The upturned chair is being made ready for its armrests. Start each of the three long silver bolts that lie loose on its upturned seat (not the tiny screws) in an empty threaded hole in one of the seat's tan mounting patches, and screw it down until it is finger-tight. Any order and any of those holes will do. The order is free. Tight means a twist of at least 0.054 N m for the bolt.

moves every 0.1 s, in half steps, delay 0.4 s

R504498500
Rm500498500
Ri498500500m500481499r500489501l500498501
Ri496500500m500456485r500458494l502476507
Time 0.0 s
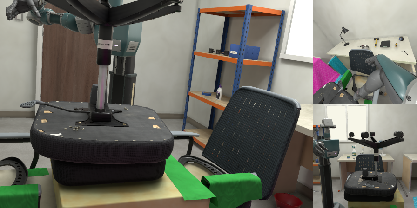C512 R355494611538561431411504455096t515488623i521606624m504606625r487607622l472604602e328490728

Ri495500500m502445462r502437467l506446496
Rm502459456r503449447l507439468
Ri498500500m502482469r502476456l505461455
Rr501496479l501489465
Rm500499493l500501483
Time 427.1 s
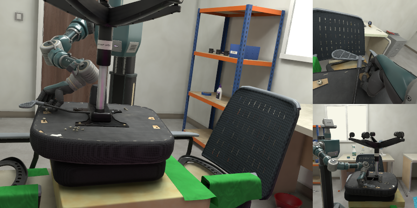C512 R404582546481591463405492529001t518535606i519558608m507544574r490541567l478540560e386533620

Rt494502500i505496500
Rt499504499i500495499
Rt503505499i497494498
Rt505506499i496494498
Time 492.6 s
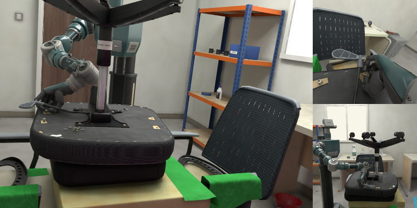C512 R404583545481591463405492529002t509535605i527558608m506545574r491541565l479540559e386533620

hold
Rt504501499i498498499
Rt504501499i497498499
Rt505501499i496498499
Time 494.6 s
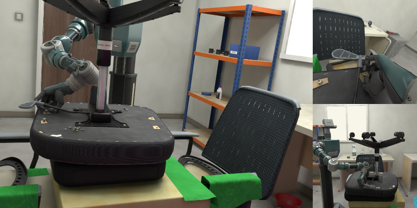C512 R404583545481591463405492529000t509536605i527556607m506545574r491541565l479540559e386533620

Ri498498499
Rt503502499i497498499
Rt505501499i497498499
Ri497498499
Rt506502499i497498499
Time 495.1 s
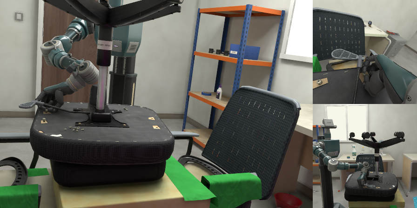C512 R404583545481591463405492529000t512538605i525553607m506545574r491541565l479540559e386533620

Rt506503499
hold
Rt504498500i499502500
Rt504497500i499504500
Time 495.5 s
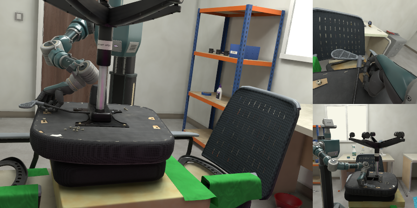C512 R404583546481591463405492529000t514537605i521555607m506545574r491541565l479540559e386533620

Rt503497500i499505500
Rt499498500i501504500
Rt494499500i505501500
Rt491501500i508498500
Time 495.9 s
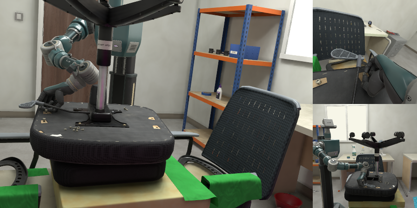C512 R404583546481591463405492529000t517535605i519557608m506545574r491541565l479540559e386533620

Rt491502500i508496500
Rt494503500i504496500
Rt499504500i499495499
Rt503506499i496494498
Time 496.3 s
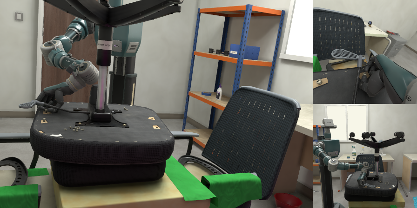C512 R404583545481591463405492529004t514533605i523560608m506545574r491541565l479540559e386533620

Rt504506499i496494498
Rt504503499
Ri498497499
Ri498498499
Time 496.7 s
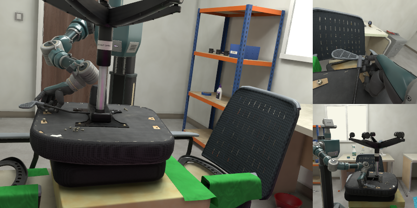C512 R404583545481591463405492529000t509537605i526555607m506545574r491541565l479540559e386533620

Rt503502499
Rt504502499i498498499
hold
Rt504502499
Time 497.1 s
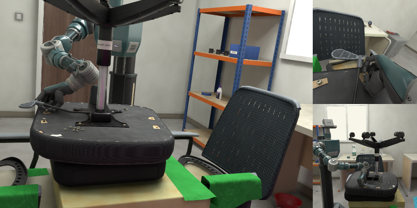C512 R404583545481591463405492529000t511538605i524554607m506545574r491541565l479540559e386533620

R502500501t504502499i498498499
hold
Rt501498500i500503500
Rt500496500i502505500
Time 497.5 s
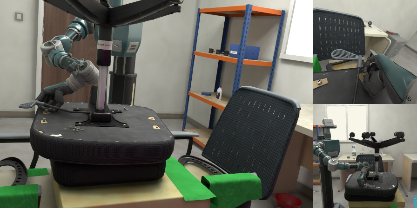C512 R404583546481591463405492529000t513538605i522555608m506545574r491541565l479540559e386533620

Ri503505500
Rt498498500i504502500
Rt496500500i504499500
Rt494501500i504497500
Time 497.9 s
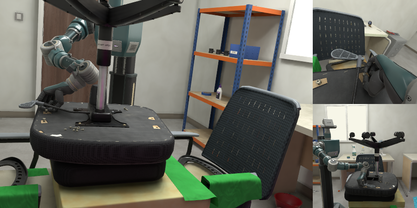C512 R404583546481591463405492529000t513536605i521556608m506545574r491541565l479540559e386533620

Rt496502500
Rt500503500i500496500
Rt503505500i497495499
Rt505506499i496494498
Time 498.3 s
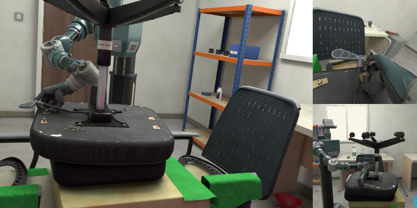C512 R404583545481591463405492529003t511534605i526559608m506545574r491541565l479540559e386533620

Rt504504499
Ri498497499
hold
hold
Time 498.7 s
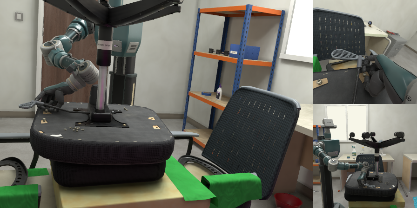C512 R404583545481591463405492529000t510538605i526554607m506545574r491541565l479540559e386533620

Rt503502499
Ri498498499
hold
Rt503502499
hold
Rt500498500i501501500
Rt498497500i502504500
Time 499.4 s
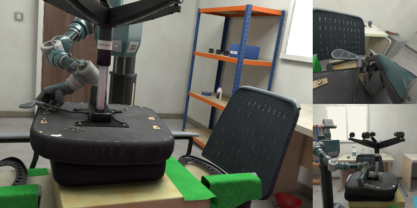C512 R404583545481591463405492529000t512538605i524554608m506545574r491541565l479540559e386533620

Rt498497500i503504500
Rt498498500
Rt498499500i502501500
Rt498500500i502499500
Rt498500500
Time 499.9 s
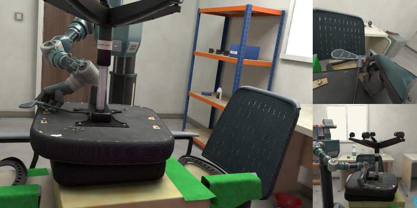C512 R404583545481591463405492529000t511536605i525556608m506545574r491541565l479540559e386533620

Rt499501500i500498500
Rt502503500i497496499
Rt504505499i496494498
Rt505505499i496495498
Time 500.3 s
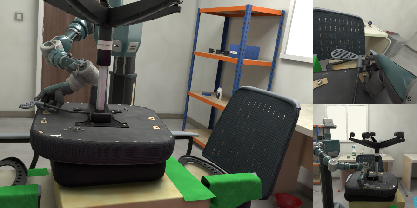C512 R404583545481591463405492529001t509535605i528557608m506545574r491541565l479540559e386533620

Ri498497499
hold
hold
Rt502502499
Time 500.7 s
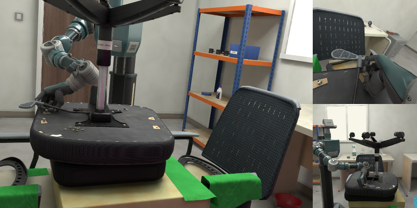C512 R404583545481591463405492529000t511538605i525553607m506545574r491541565l479540559e386533620

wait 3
Ri498497499
Rt502503499
Rt500500499i500499499
Rt498498500i503502500
Rt497497500i504504500
Rt499497500i501505500
Rt503497500i497505500
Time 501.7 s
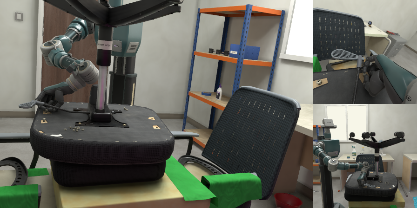C512 R404583545481591463405492529000t511538605i524554608m506545574r491541565l479540559e386533620

Rt507497500i494504500
Rt508498500i493502500
Rt499500500i501500500
Rt499499501i499501500m500499500l500499500
